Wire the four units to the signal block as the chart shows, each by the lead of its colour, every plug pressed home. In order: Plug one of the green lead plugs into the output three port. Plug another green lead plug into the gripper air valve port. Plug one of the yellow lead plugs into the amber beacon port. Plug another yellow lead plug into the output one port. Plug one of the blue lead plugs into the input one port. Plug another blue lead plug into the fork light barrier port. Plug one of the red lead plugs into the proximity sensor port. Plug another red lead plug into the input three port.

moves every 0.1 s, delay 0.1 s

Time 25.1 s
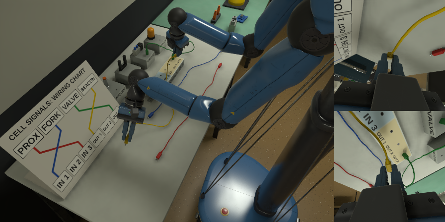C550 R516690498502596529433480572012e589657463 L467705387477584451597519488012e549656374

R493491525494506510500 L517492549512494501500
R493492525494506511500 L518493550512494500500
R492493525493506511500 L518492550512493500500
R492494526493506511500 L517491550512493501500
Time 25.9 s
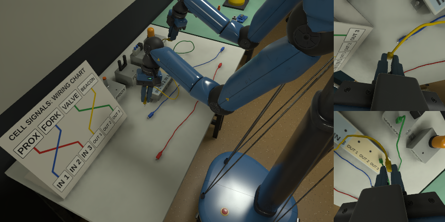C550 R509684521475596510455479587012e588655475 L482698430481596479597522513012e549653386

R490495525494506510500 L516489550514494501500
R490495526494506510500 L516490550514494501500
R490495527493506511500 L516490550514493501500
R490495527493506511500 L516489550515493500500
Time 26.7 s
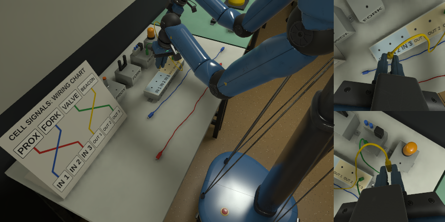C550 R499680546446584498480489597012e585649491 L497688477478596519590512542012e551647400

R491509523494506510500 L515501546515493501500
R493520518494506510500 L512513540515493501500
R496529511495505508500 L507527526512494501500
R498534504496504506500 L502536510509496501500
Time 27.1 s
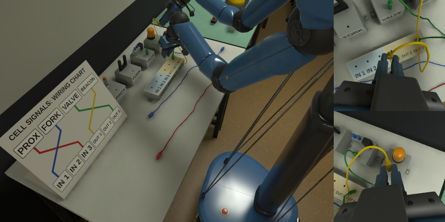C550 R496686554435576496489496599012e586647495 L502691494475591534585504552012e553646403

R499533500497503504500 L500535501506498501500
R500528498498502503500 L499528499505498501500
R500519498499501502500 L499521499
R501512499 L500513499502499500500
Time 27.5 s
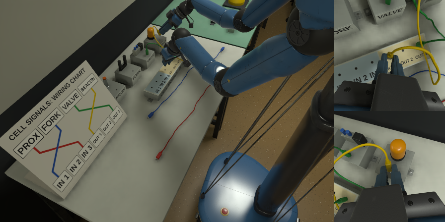C550 R495700554430571495493500600012e587648495 L502705495473587541583500556012e555648401

R501506500500501501500 L500506500
R500502500 L500502499
R500500500500500500500
hold
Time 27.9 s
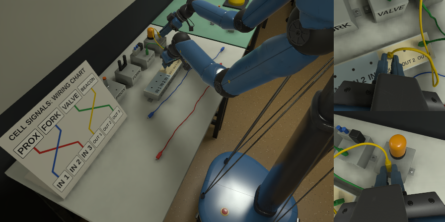C550 R495702554429570496494500600012e587648495 L502707495472587542583500556012e555648400

R500498499
R501494499500500503500 L500500500501500501500
R502489500499500506500 L500499500503500503500
R502488500499500509500 L501499500504500503500
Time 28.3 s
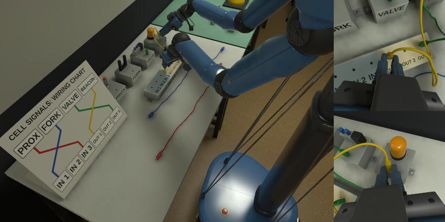C550 R496700554427569496494500600012e587648495 L502707495471586543583500556012e555648400

R501491500499500511500 L501500500504500503500
R501496500499500511500 L500499500504500503500
R501500500499500511500 L500499499504500503500
R500504500499500511500 L500500499504500502500
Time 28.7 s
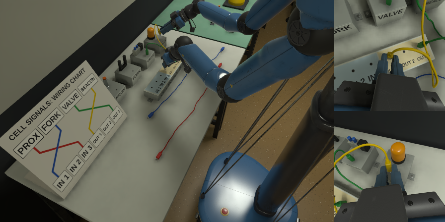C550 R496697554416555494493500600012e591650494 L502707495467581548583500556012e558651396

R500507500499500511500 L500500500504500502500
R501507500500500511500 L500499500504500503500
R502507500500500509500 L501499499504500503500
R501506500500500507500 L501499499504500503500
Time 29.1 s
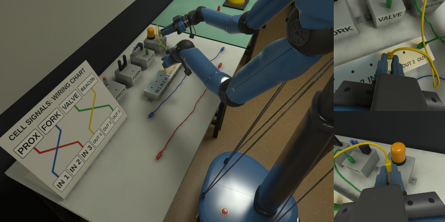C550 R496700554409542494493500600012e592650495 L502707495464577552583500556012e559652394

R500504500500500505500 L500500499503500502500
L500499500502500501500
hold
hold
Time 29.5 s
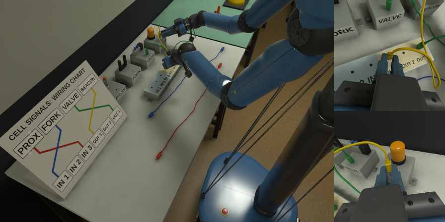C550 R496702554407537494493500600012e592649496 L502707495463574555583500556012e560654392

L500500500
R500500499 L500501500
R500503499 L500504500
R500507499 L500507499
R499508500 L500507499
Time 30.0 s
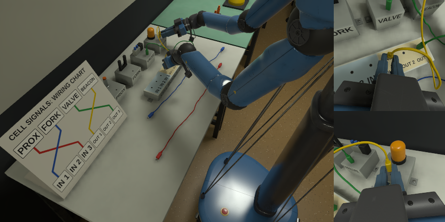C550 R496702554407537494493500600012e592649497 L502708495463574555583500556012e560653392

R499507500 L500507500
R500506500 L500507500
R501507500 L500509500
R500510500 L499511500
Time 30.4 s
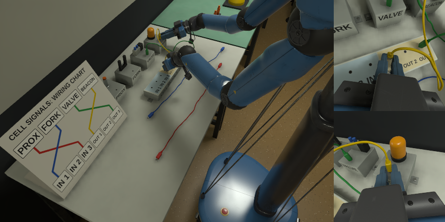C550 R496705554407536494493499600012e590647499 L502710495462574556583500556012e560653392

R499512500 L499513500
R499512500 L499514500
R498513500 L499516501
hold
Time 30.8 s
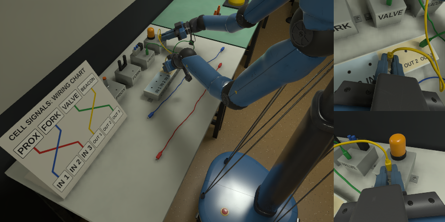C550 R497707554406535494494499600012e589645501 L502712495461573557583500556012e560653392

hold
R499506500499499497510 L500508500
R500502499499499497506 L500504500
R501500499
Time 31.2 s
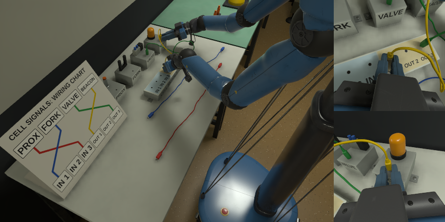C550 R497707554407535494493499600012e590646500 L502712495462573557583500556012e560653392

R500500499500500497500 L500504499
R497499499500500491500
R495499499501500485500
R495499500501500482500
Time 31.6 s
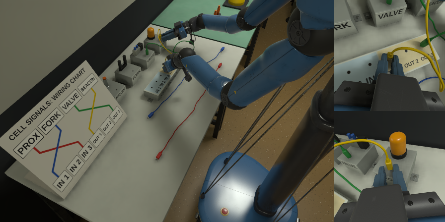C550 R497707554409541494493500600018e590648498 L502712495462573556583500556012e560653392

R495499501501500482500
R495498502501500482500
R496498501501500484500
R498499501501500490500
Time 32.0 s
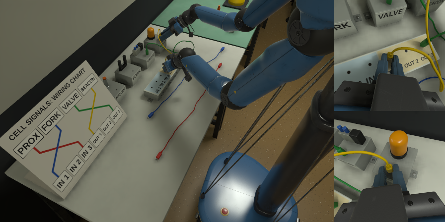C550 R495706554423564494493500600018e587647496 L502712495462574556583500556012e560653392

hold
hold
hold
R499500500500500500482
hold
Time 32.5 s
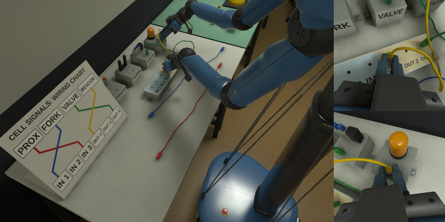C550 R494706554429571495493500600018e585646497 L502712495462574556583500556012e560653392

hold
hold
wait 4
R500503500
R500505500
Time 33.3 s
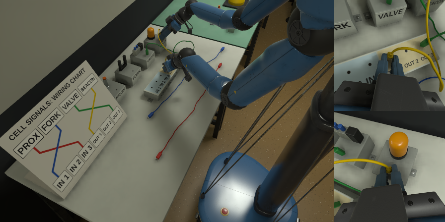C550 R494706554429571495493500600012e585646497 L502712495462574556583500556012e560653392

R500508499
R500510499
R500513499
R500514500
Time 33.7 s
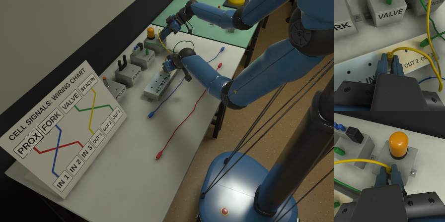C550 R494706554428569495493499600012e585646497 L502712495462573556583500556012e560653392

hold
R501511499
hold
hold
R501505499 L500501499
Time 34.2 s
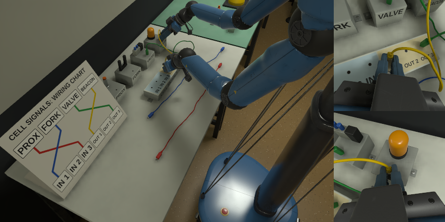C550 R494707554428569495493500600012e585646498 L502712495462573556583500556012e560653392

R501500499 L500500500
R501499499 L500498499
R501498499
hold
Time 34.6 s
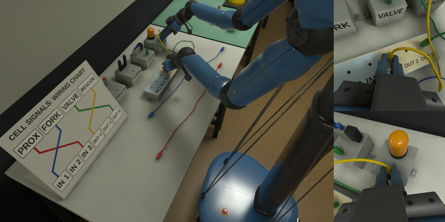C550 R494707554429571495493500600012e585647497 L502712495463574555583500556012e560654392

hold
R501499499
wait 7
R501499499500500500514 L500498499500500501514
hold
hold
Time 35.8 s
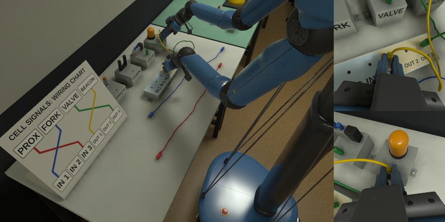C550 R494707554429571495493500600012e585646497 L502712495463575555583500556012e560653392

hold
R500499500
hold
R501498500 L501499499
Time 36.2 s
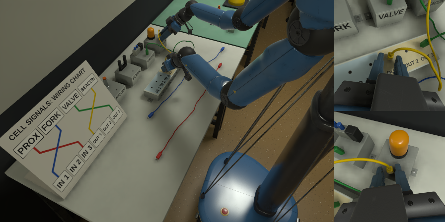C550 R494707554429571495493500600026e585646497 L502711494462574555583500556026e560653392

R506493501 L504494496
R512486501 L507487491
R518479501 L510480486
R522473500 L511473482
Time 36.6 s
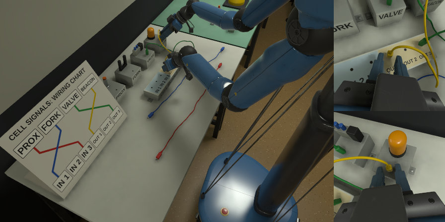C550 R497704554429571495493500600026e587648495 L503708493462574555583500556026e562655389

R524465500501499499500 L509468480497502500500
R526464500502498496503 L505468478494504500500
R533477499505497491500 L498482476490506500500
R539493497507495487500 L492498475487508500503
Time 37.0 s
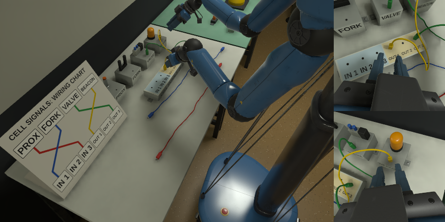C550 R507690554431572496492498600026e594652492 L507695484464576553585503553026e565658382

R540503496508494485500 L489506475485509501500
R539506496509493484500 L490508476485510501500
R537508497509493484500 L490508475485509501500
R535509497509494484503 L490507475485509501504
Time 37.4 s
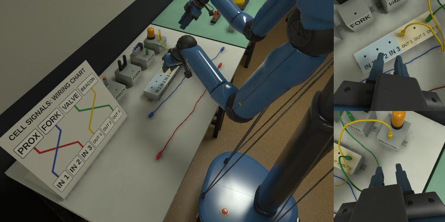C550 R524689553448586501483489598029e598655487 L504696473469586541591513540026e563657382

R532510497509494484500 L491507475484509501500
R529510498509493484500 L491507476484509501500
R527511498509493484500 L491507477485509501500
R525510499509494484500 L491507479485509500500
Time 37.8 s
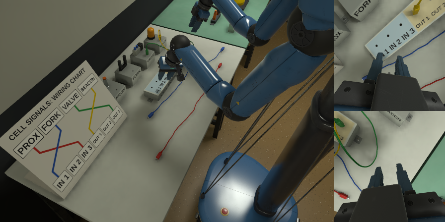C550 R539693552469595509470481593032e601657482 L499699462473593524595522522030e560657383

R525510499509494484500 L492506479485509501500
R524509499509494484503 L492506480485510501503
R523509499509494484500 L493506481485510501500
R522509499509494484504 L493506482485509501504
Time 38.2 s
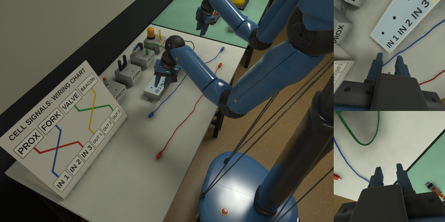C550 R551698551493597522455477586032e603659476 L495703452474596504597526500030e557655386

R521509500509494485500 L494506483485509501500
R520508500509494485500 L494505484485509501505
R520508500509494485500 L494505485485509501500
R520508500509494484500 L494505486485509501506
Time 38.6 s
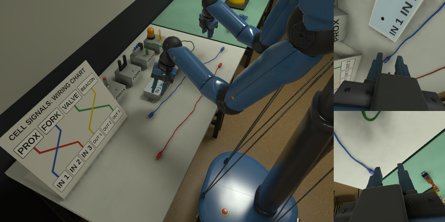C550 R559701551511594534443478579036e605660472 L493705445472595488595525483030e556654388

R520508500509494484500 L495505486485509501500
R519507500509494485503 L495505487485509501500
R518507500509494485500 L495505487485509501500
R518507500510494485500 L495504488485510501500
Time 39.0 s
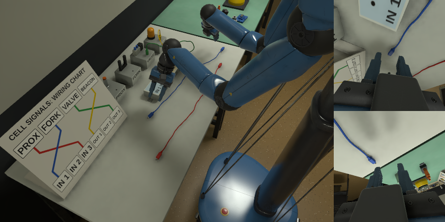C550 R568705551528583548431483571036e608661467 L490708439468590471591521464036e555653391

R518508500510494485500 L495504489485510501500
R518507500509494485500 L495504489486509501503
R516506499508494486500 L495504489486509501500
R514506499508495487500 L496504491487508501504
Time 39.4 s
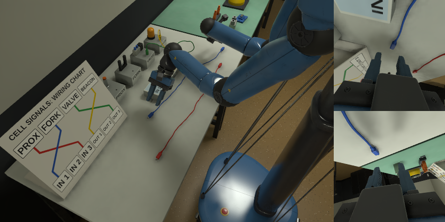C550 R577708551541566563421491561039e613662462 L488710434461580455583510446036e554651394

R513505500507496489500 L497503493489507501500
R510504500505497491500 L497502494491506501500
R507503500504498494500 L498502496493504500500
R505502499502498496500 L499501497496503500500
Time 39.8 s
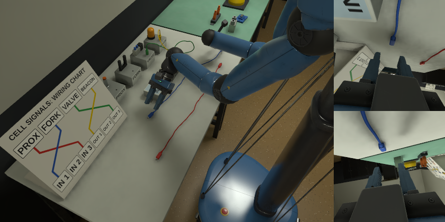C550 R581710551546553571417498556039e614662460 L486711431455573448578502437040e554650396

R503501499501499498500
R501500500
hold
hold
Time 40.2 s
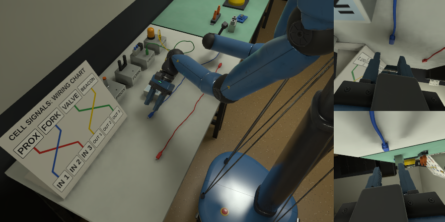C550 R583711551547550573416500555039e615662460 L486711430454571446576500435040e554650396

R501506500500500500493 L499506500500498500492
R501511500500500500488 L499512499500497500487
R500513501 L499513499500497500500
R500513501500500500487 L499513500500497500487
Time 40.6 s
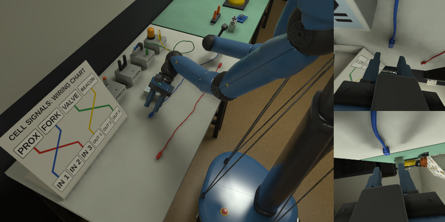C550 R583715551547550573416500555038e614662461 L486716430456571445578500438027e552648398

R500513501 L499513500500496500500
R500512501 L500512499500496500500
R500511500 L500510499
R501509499 L500509500
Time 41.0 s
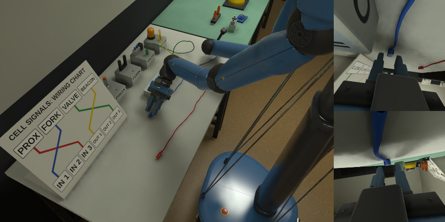C550 R583721552547550573416500555026e612662462 L485721429459570442581500442026e548644403

R501506500 L500506500
R500504500 L501504500
hold
L500501500
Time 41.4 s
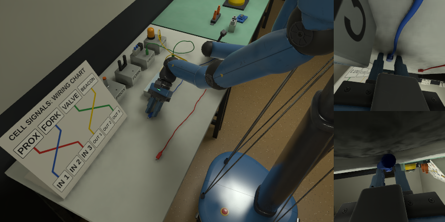C550 R583722552547549573416500555026e612662463 L485723429459570442581500442026e547643404

hold
R500501500499500500474 L500501500500500500474
hold
hold
hold
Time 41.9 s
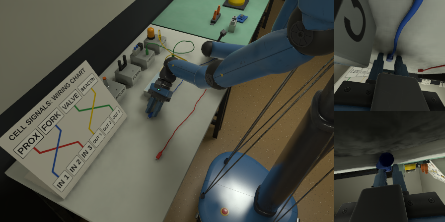C550 R583722552547550573416500554012e612662463 L485723429458570442581500442026e547643405

hold
hold
hold
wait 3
R499493497499501502500 L501493502502499500500
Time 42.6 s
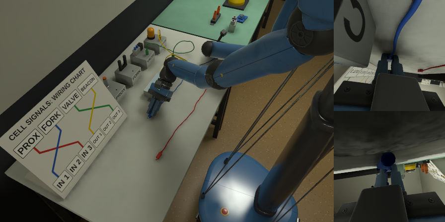C550 R583722552547550573416500554012e612662463 L485723429459570442581500442012e547643405

R497485495498502504500 L503485505505497500500
R492477492497504507500 L504479506507495500500
R486475488496506509500 L505479507509494500500
R474476483495507511500 L504484508512493500500
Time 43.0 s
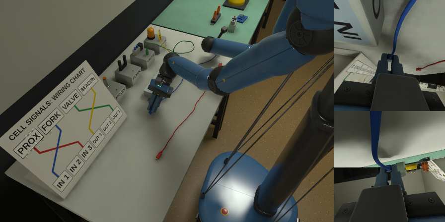C550 R581717550546555570418497557012e614662461 L486717431461574445584504445012e550647400

R464478480494507512500 L502490508514492500500
R459480478493508513500 L500494509514492500500
R457482477493509514500 L500497509514492500500
R457483477493508514500 L500497509515492500500
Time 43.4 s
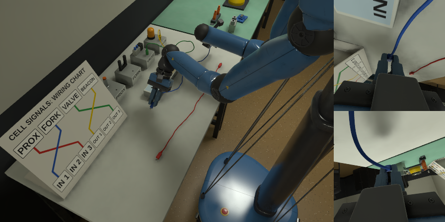C550 R565706540541570558428487568012e607661464 L488712436467585459590515459012e552650394

R457483478493508514500 L501496508515492499500
R457482478493509514500 L501496508515492499500
R456482477493509514500 L501496508515491500500
R455484476493508515500 L500497508515491500500
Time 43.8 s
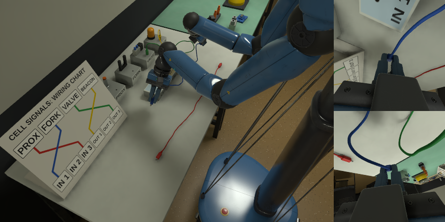C550 R548699531533582547439481576012e600660467 L488711439471592473594521472012e553652391

R455485477493508515500 L500496509515492500500
R455485477493508514500 L500496509514492500500
R455486476493508514500 L500495509514492500500
R454487477493508515500 L500495509515492499500
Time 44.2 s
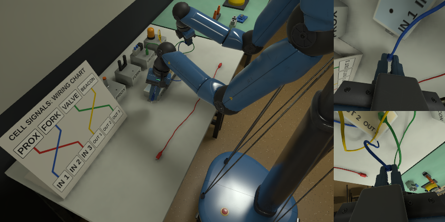C550 R529693521519592535453477585012e589656470 L488709443474596491596525490012e554654386

R454488477492508515500 L500494510515492499500
R455489477492509515500 L500493510515492500500
R454489477493509515500 L500493510515492500500
R455490477493508515500 L499493511515492500500
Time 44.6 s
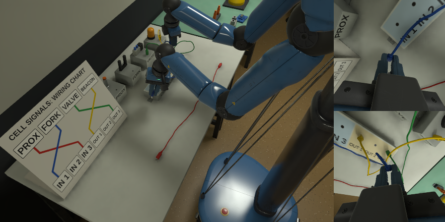C550 R509687511502597523470478593012e580653471 L488706447474596509597525508012e556656382

R455491477493508515500 L499493512515491500500
R455492477493508515500 L499491512515491500500
R455492478493508514500 L499490513515492500500
R455493478493508514500 L500490514514492500500
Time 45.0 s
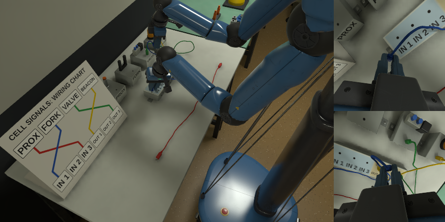C550 R489683501483598514486483598012e572649471 L487703452472592527594521526012e558657378

R455495478494508515500 L499489515514492500500
R459505480494508515500 L499489515515492500500
R466517484494508515500 L499491515515492500500
R479529490495506512500 L499499513514493500500
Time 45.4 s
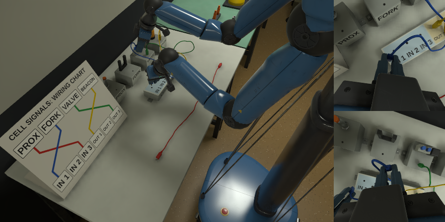C550 R470683491465593508501492600012e566645469 L487699459468584543590513542012e560658376

R491537496496504508500 L499507510514493500500
R498535500497503506500 L500515506512494500500
R501529501499502505500 L500518504509495500500
R501521501500501503500 L500516501506496500500
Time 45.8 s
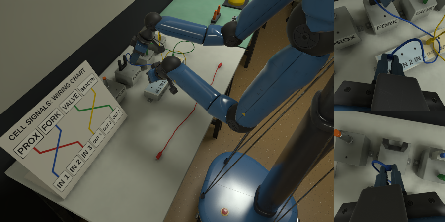C550 R463698488452588505509499600012e570648468 L486702464462574556585503553012e564660372

R501513500500501501500 L500512500503498500500
R501506500 L500506500
hold
hold
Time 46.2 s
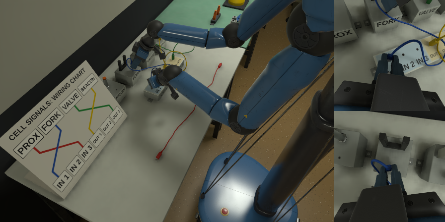C550 R463703488451587505510500599012e570648468 L486707464461571558583500556012e564660372

hold
hold
R500503501 L500503500
R500507501 L500507500
R500507501 L500508500501500500500
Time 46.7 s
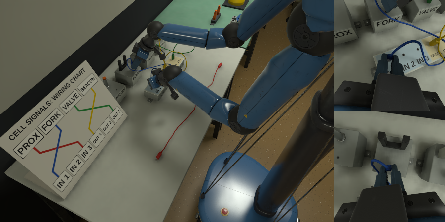C550 R464704489451587505510500599012e570648468 L486708464461571558583500556012e564660372

R500506500 L500507500
R500507500 L500507500
R500508500 L500509500
R500510500499500500500 L500510500
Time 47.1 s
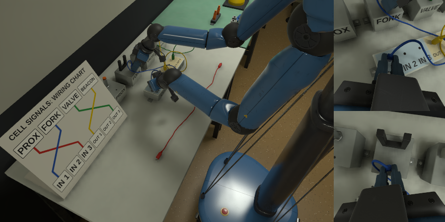C550 R463706489450587506510499599012e570648468 L486710464461570559583500556012e564660372

R500512500 L500512500
R500513500 L500514500
R500515500 L500515500
hold
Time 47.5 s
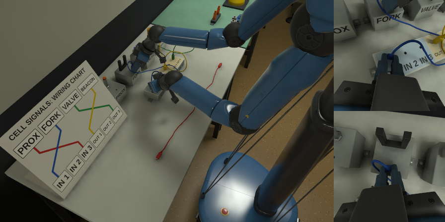C550 R463708489449586506511500599012e570647468 L486712464459569560583500556012e564660372

L500511500
hold
hold
R501505500 L500506500
R501500500 L500501500
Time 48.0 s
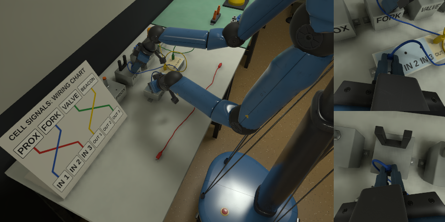C550 R463708489449586505510500599012e570648468 L486712464460569560583500556012e564660372

R501499500 L500499500498500499500
R501498500 L500498500
hold
hold
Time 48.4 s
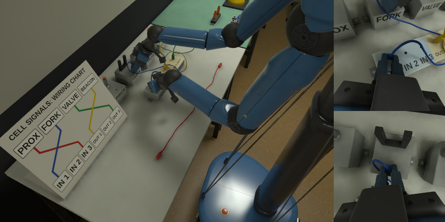C550 R463708489450587505510501599012e570648468 L486712464461571559583500556012e564660372

R501499500500500500500
hold
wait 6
R501499500500500500514 L501498499500500500514
hold
